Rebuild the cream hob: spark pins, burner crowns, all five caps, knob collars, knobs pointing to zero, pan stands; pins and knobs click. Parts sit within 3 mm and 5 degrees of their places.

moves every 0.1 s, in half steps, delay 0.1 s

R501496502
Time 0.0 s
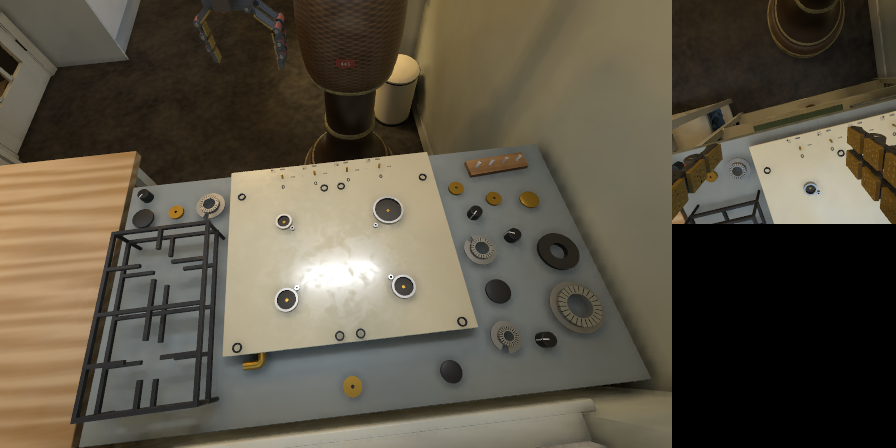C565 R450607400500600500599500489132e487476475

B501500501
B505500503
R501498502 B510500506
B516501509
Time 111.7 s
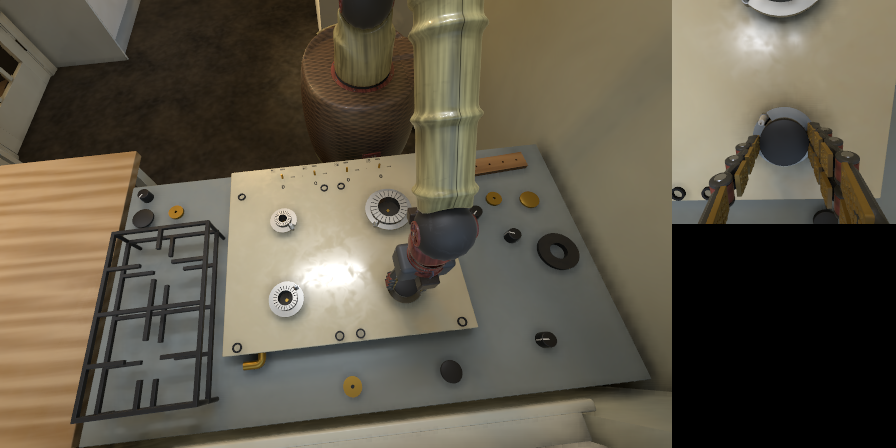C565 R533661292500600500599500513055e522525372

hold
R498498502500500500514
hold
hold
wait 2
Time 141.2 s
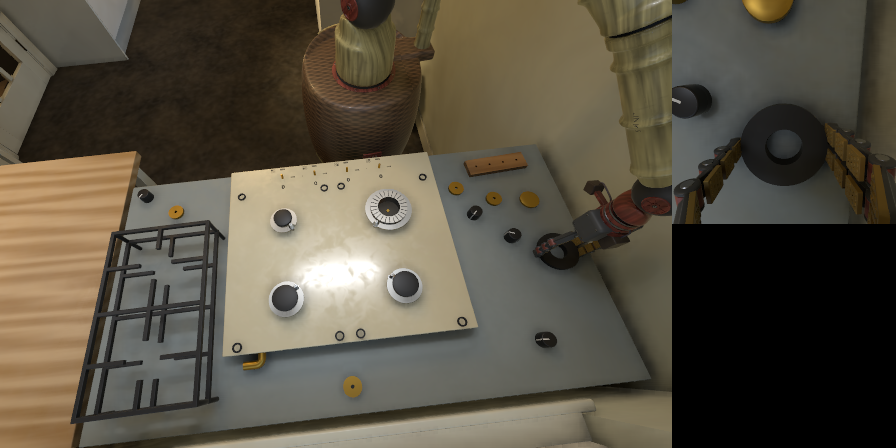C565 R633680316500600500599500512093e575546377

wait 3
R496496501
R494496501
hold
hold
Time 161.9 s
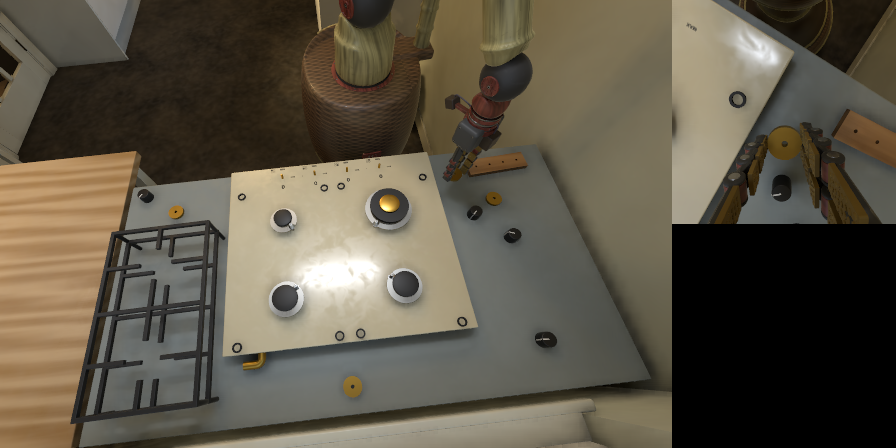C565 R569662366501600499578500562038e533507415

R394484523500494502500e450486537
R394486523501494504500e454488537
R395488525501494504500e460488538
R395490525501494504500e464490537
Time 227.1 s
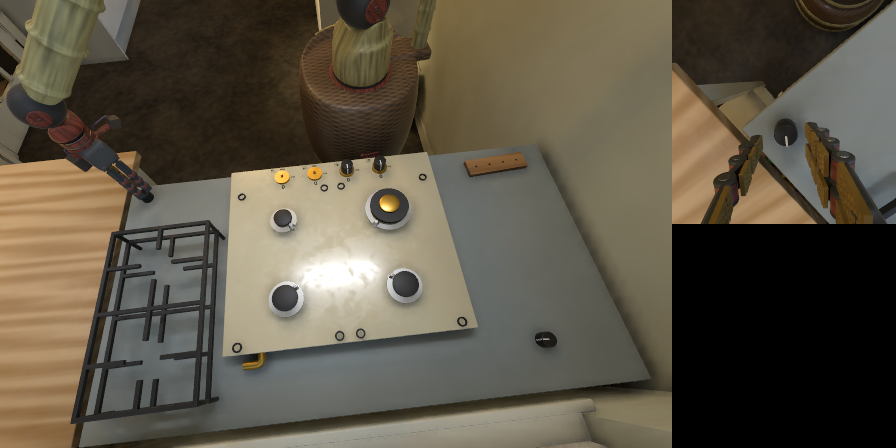C565 R355667361500600500585500448050e434542403

hold
R504494501
hold
hold
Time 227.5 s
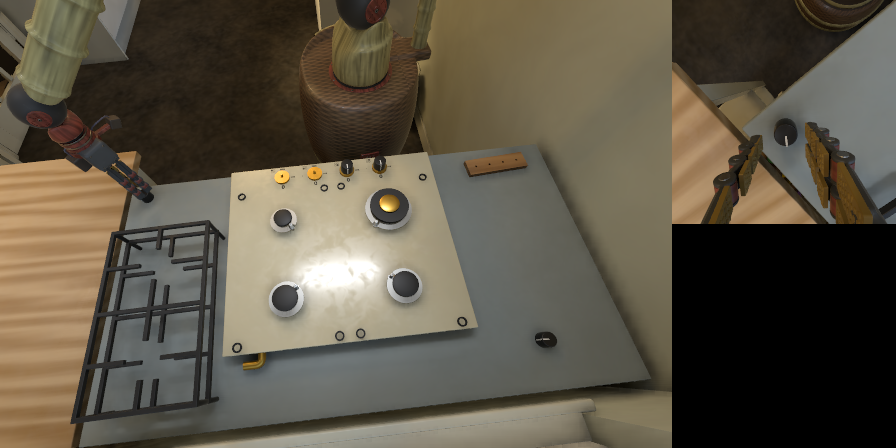C565 R355667361500600500585500448050e434542403

hold
R502508502
R502518502
R504530501
R502530502
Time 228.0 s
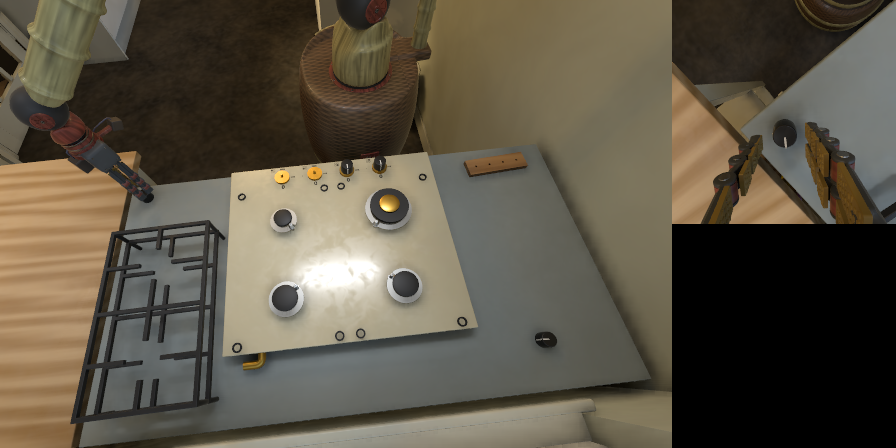C565 R356669361501600500585499448050e433543402

R505528503
R503520504500500502471
R503510504
R502504502
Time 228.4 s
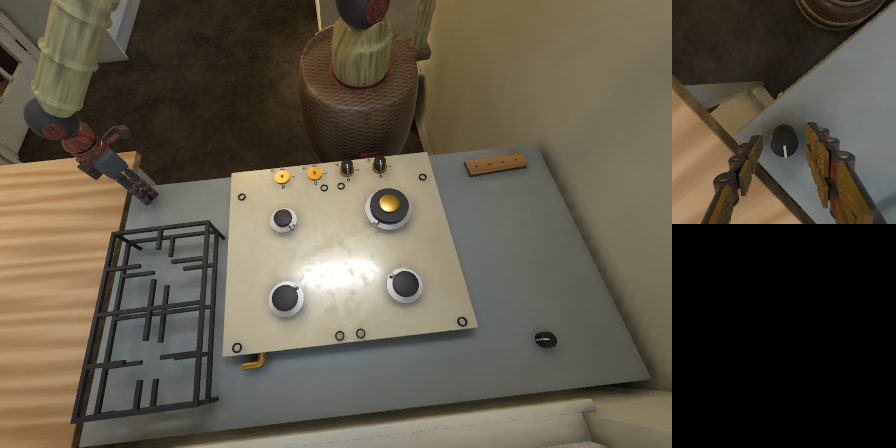C565 R356676361500600500585500448050e432546401

hold
R502498502
Re496518503
hold
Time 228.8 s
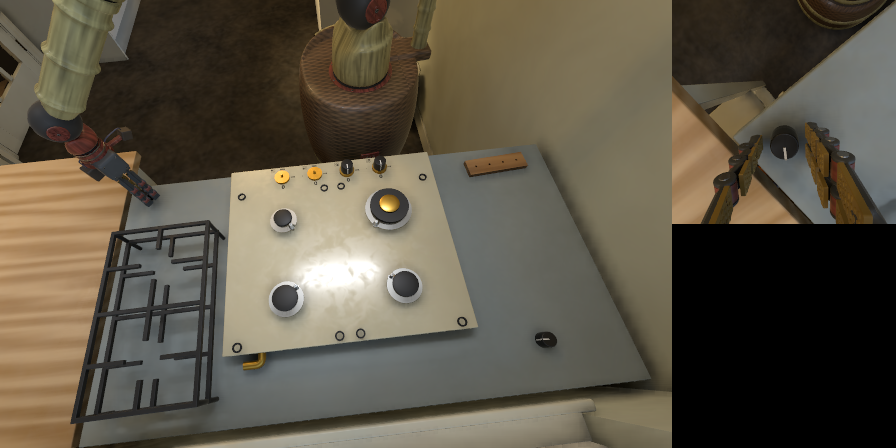C565 R356677361500600500585500448050e432547401

hold
hold
hold
hold
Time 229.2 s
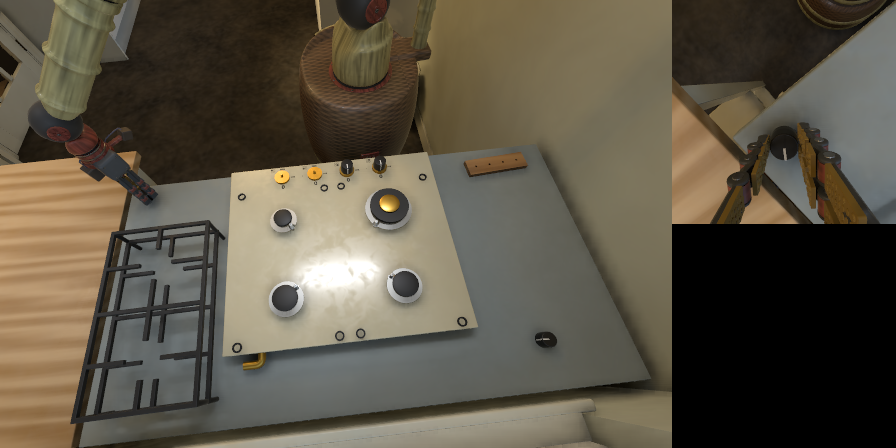C565 R356677361500600500585500448032e432547401

R505480503
R513464504
R540452505498498500500
R574458507500494498500
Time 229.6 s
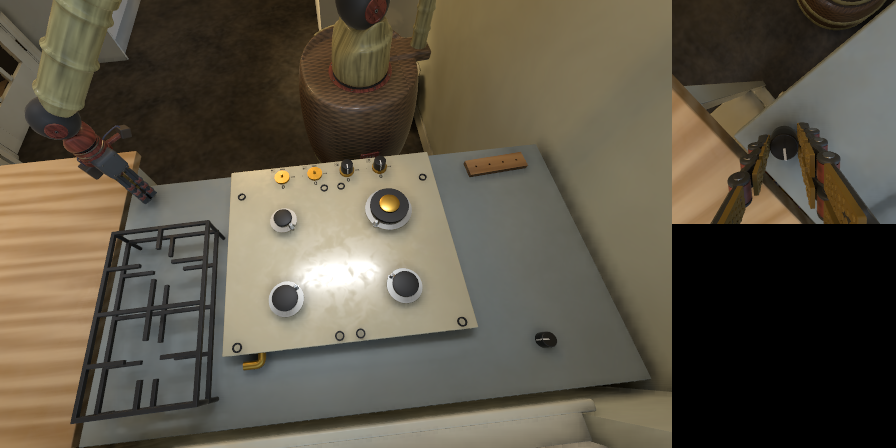C565 R356674361500600500585500448031e433545402

R597464507500488498500
R607470507500482498500
R609476509500480498500
R609476509502480498500
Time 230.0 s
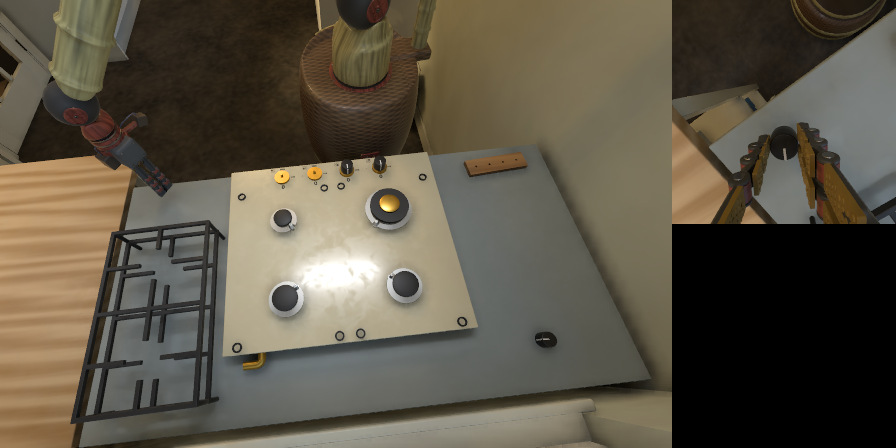C565 R374667362500600499589500455031e445532404

R607476509502480498500
R609476509500478498500
R610476511500478498500
R609476509500480498500
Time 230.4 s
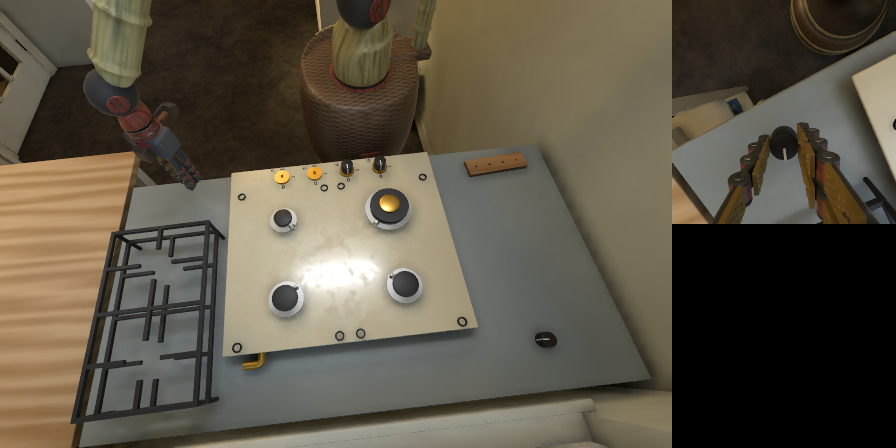C565 R396663364500600500595500468031e459521407

R609478509502480498500
R609480509500480498500
R611482509500478498500
R611482509500478498500
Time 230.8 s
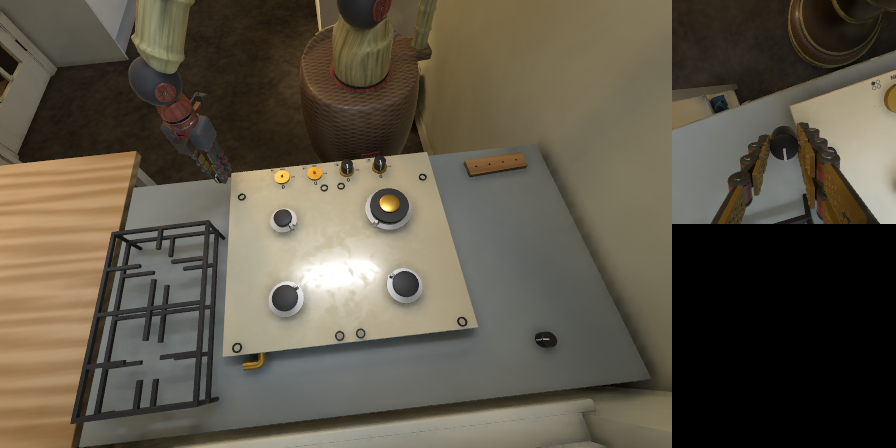C565 R418659365500600500598500482031e473513411

R611484509500480498500
R609486509500480498500
R605490510500482498500
R597494507500488498500
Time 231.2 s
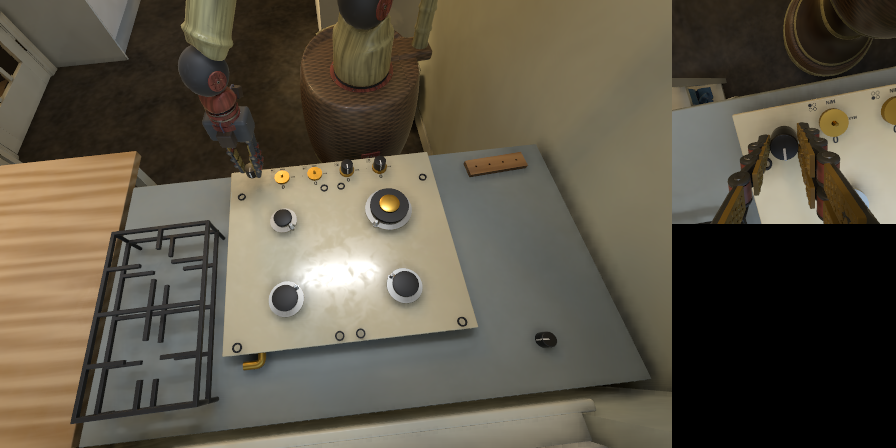C565 R441656367499600500600501497031e487507416

R570506506500494498500
R543516503
R516512501
R504504501
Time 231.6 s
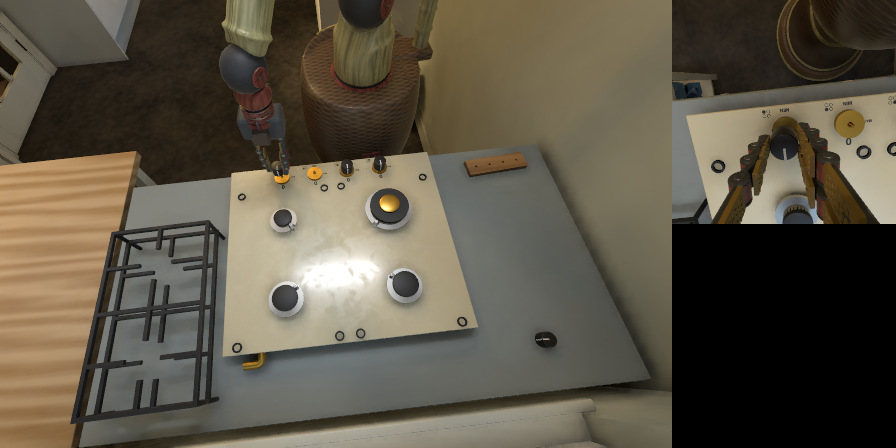C565 R456658368499600500600501503031e494506419

hold
hold
R501502504
R499510504498498500500
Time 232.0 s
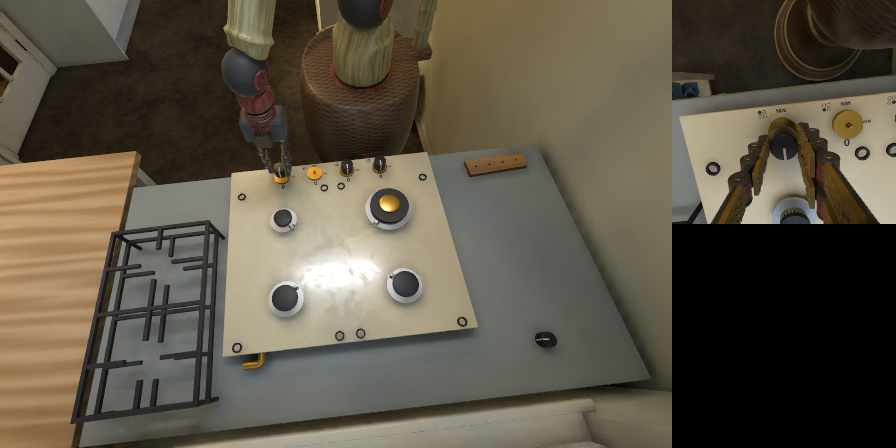C565 R457659368500600499600500503031e494506418

R499510504
R500506502
R500504502
R502506502
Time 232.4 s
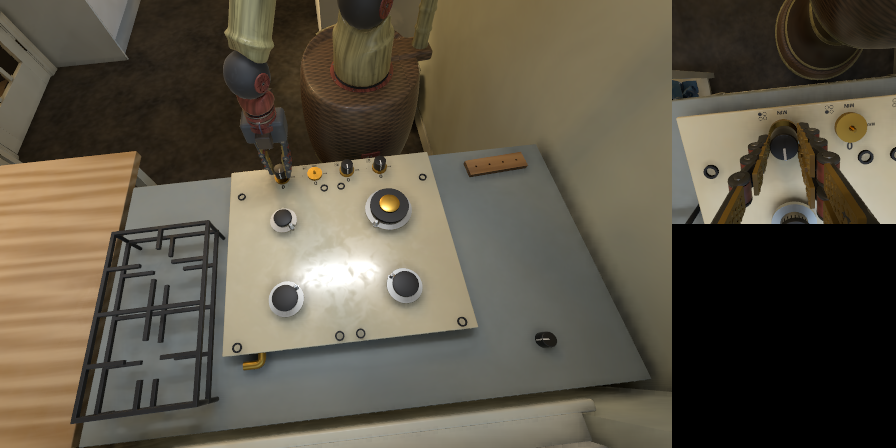C565 R456661368500600499600500504031e493507417

hold
hold
hold
R500504502
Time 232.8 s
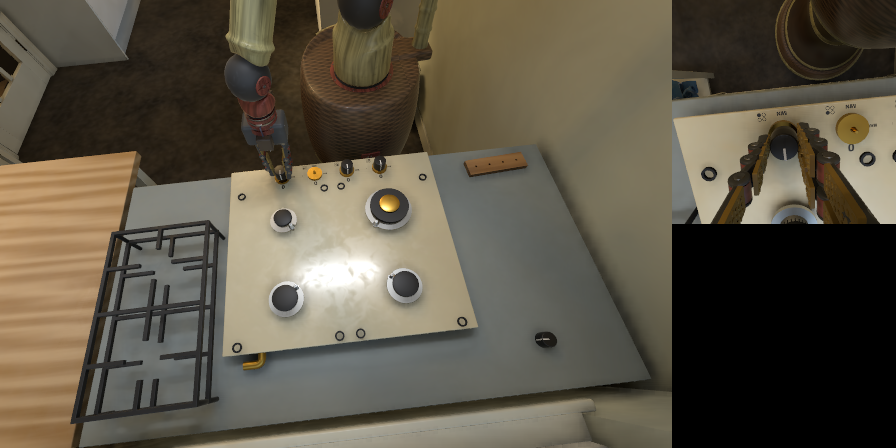C565 R456662368500600499600500504031e492507416

R500510502
R500516502
R502516502
R502524502
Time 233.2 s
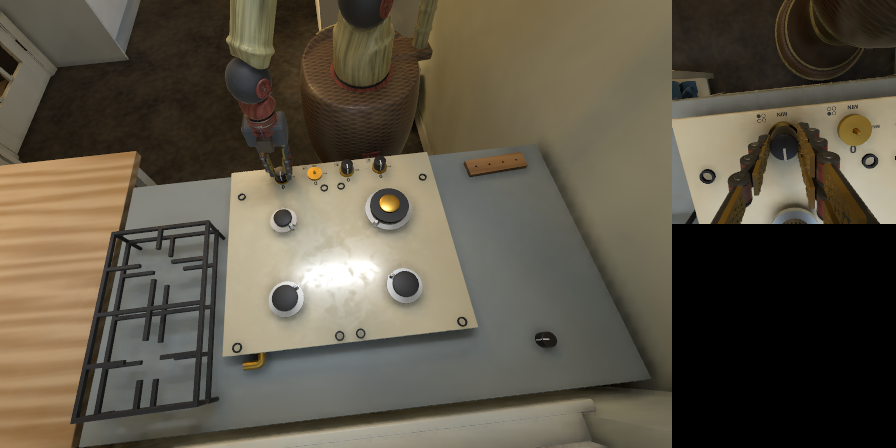C565 R456663368500600499600500504031e491508415

R502530502
R502530502
hold
hold
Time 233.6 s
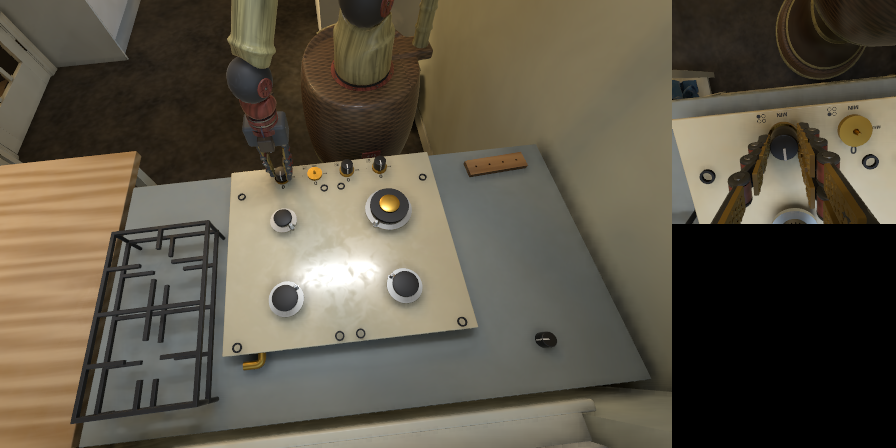C565 R456663368500600498600500504031e491508415

R502520502
R502512502
R502502502
R502496502
R502494502
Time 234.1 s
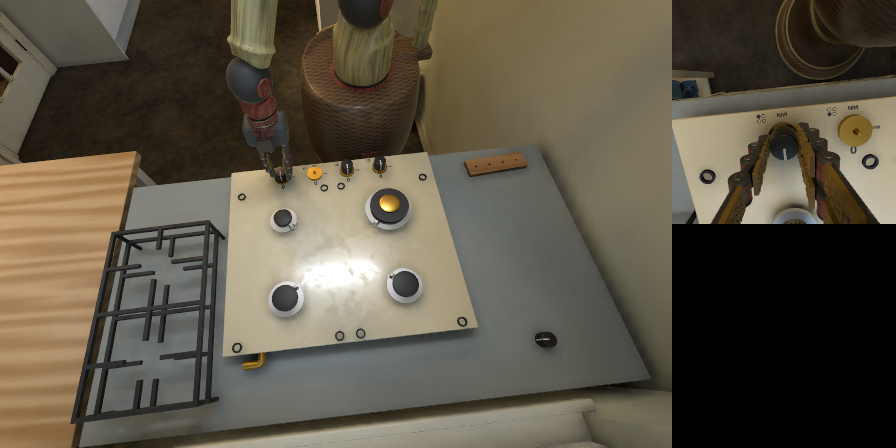C565 R456663368500600498600500504031e491508415

hold
hold
R502494502500500500514
hold
hold
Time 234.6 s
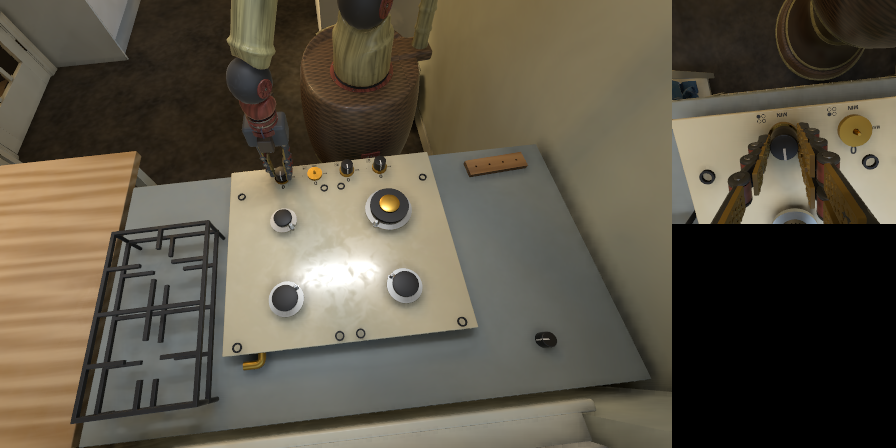C565 R456663368500600499600500504031e491508416

hold
hold
hold
hold
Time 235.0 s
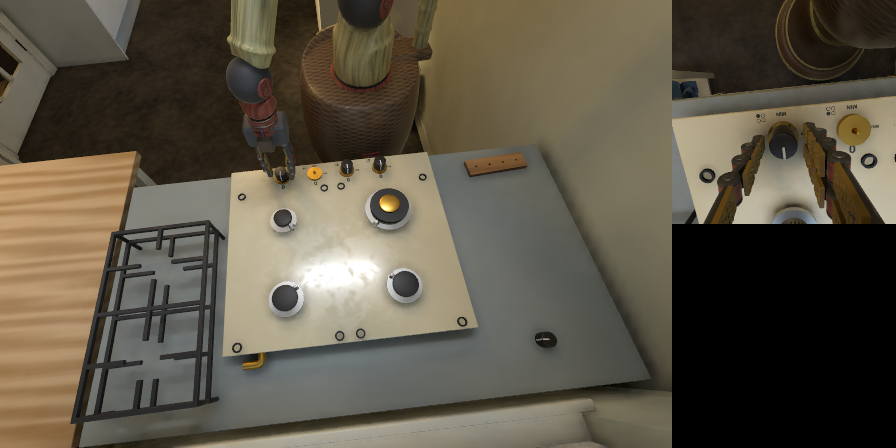C565 R457663368500600499600500504045e492508416

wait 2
R500480502
R504462499498500500505
R524448486
R550448471
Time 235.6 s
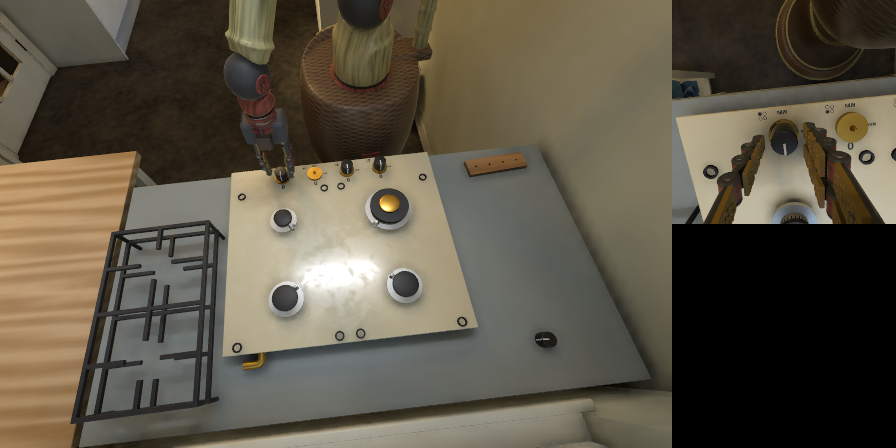C565 R456660368500600499600500504045e493506418

R575460452
R589476442
R594490437502500498500
R596494436
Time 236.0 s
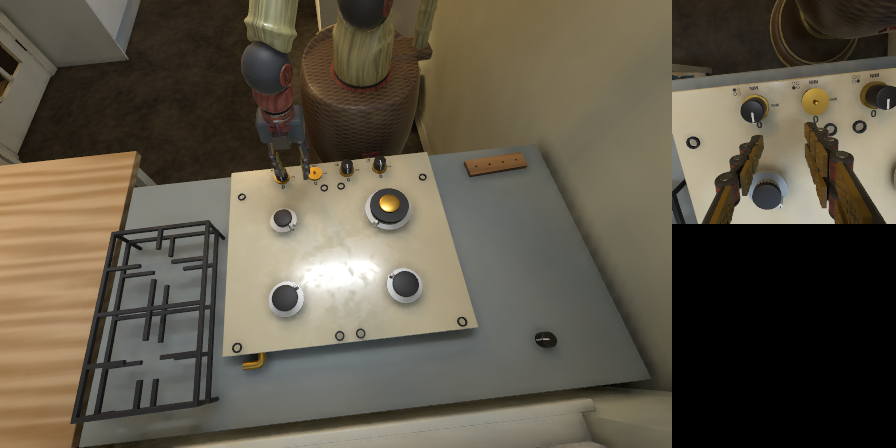C565 R470652359499600498600501504051e501503420

R596494436
R597494438
R595494438
R594494437
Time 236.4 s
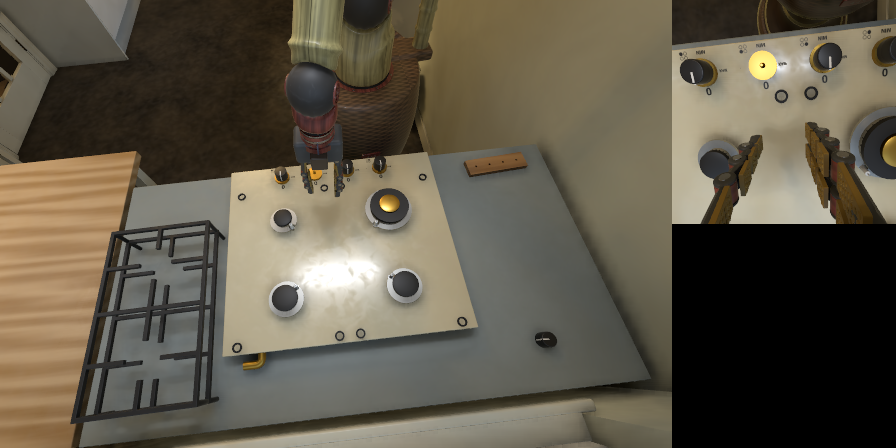C565 R489651346499600500600501504050e506504414

R596494436
R597496438
R596496436
R594498437
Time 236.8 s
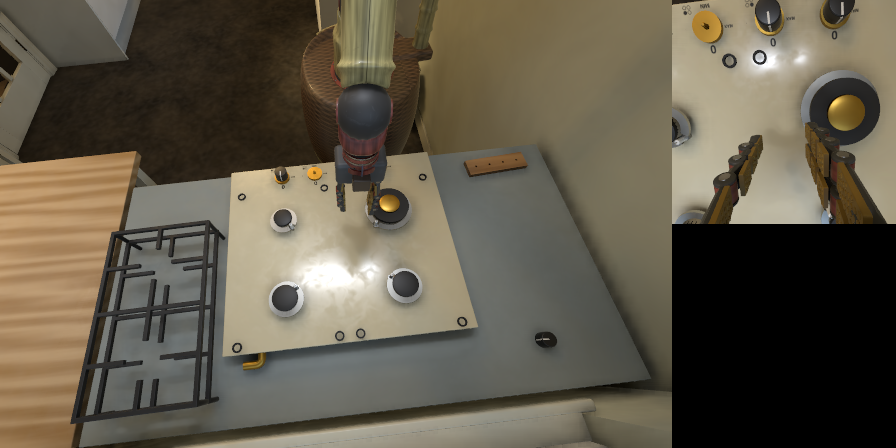C565 R509650333499600499600501504050e512506406

R594500437
R594504437
R594506437
R594506437
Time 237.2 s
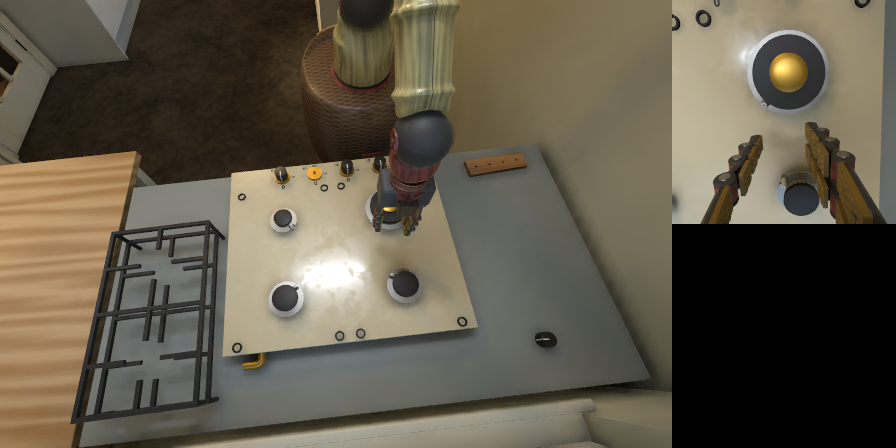C565 R528650320499600500600501504050e519510396

R594508437
R592512437
R592516437500500498500
R592516437
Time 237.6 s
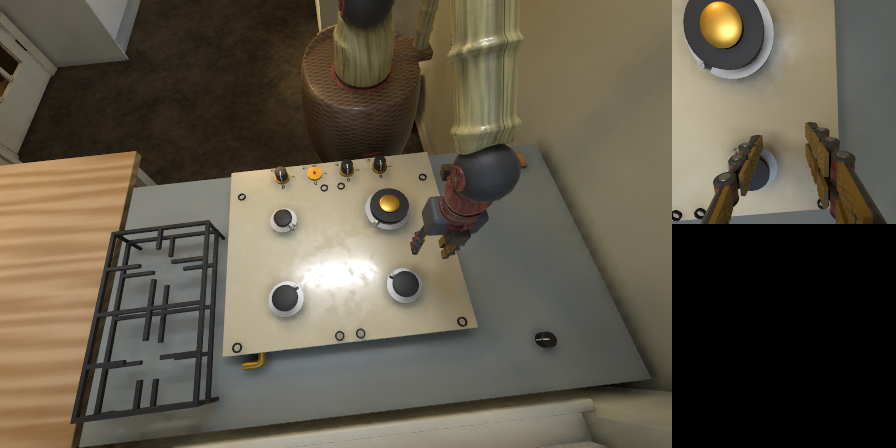C565 R548652307499600500600501504050e528516385

R590518437
R590518435
R590520437
R590520437
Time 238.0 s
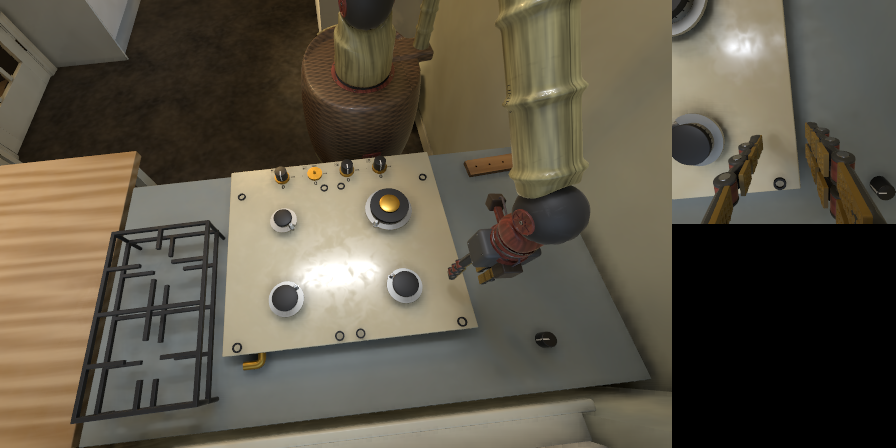C565 R567656293499600500600501504050e538526374

R590520437
R590520437
R590520437
R589520440
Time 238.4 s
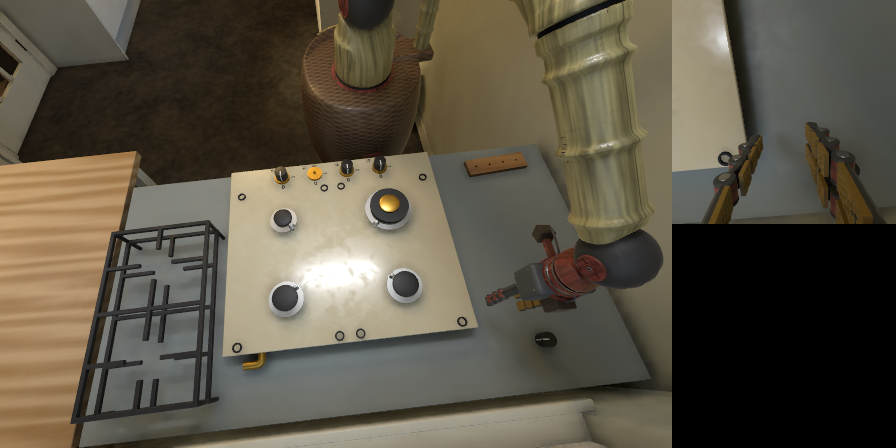C565 R586661280499600500600501504050e549539364

R587518440
R580516445
R561514457
R541508470
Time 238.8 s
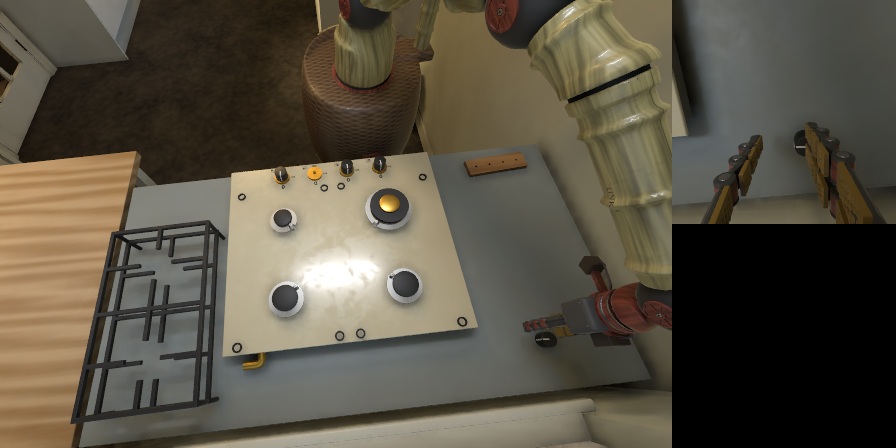C565 R605665268499600500600501504050e559557355

R518502487
R504496497
hold
hold
